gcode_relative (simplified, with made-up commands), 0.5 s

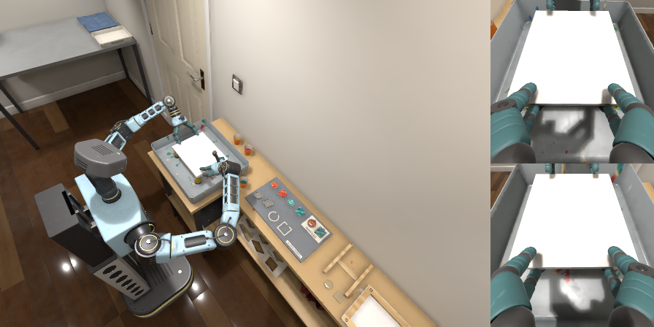R 521 32 94, -1 71 -70, 100 1 0, 100, tips 19 -58 131, 19 58 131, -19 57 131, -19 -57 131. L 520 284 95, 0 -71 -70, -100 -1 1, 100, tips 19 58 131, 19 -58 131, -19 -59 131, -19 57 131. Base. Camera 101 -643 1174, 42 43 -79, 78 -62 8

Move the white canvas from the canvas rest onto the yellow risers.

T1 G91 G1 X-0.1 Y-2.7 Z-15.4 A0.0 B0.0 C0.0 S111.7
T1 M100 (thumb) 0.0 -6.5 0.2
T1 M100 (index) 0.0 5.7 0.1
T1 M100 (middle) 0.0 9.1 0.5
T1 M100 (ring) 0.0 -8.7 0.7
T2 G91 G1 X-0.1 Y3.0 Z-15.7 A0.0 B0.0 C0.0 S111.7
T2 M100 (thumb) 0.0 6.2 0.1
T2 M100 (index) 0.0 -5.7 0.1
T2 M100 (middle) 0.0 -5.8 0.3
T2 M100 (ring) 0.0 9.5 0.6
